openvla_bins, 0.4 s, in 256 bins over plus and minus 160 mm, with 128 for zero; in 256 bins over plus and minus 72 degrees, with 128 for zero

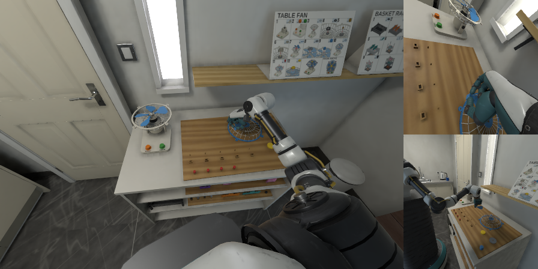R 182 -33 785, 8 70 71, -77 -42 49, 1, tips 17 35 106, 18 58 107, 6 45 63, -10 43 56, -22 42 51. Base. Head -26 47. Camera 705, 0 -67 -74

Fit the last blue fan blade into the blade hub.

117 117 128 128 148 150 0 128 128 128 128 128 128 128 128 128 128 128 128 128 128 128 128 128 128 128 128
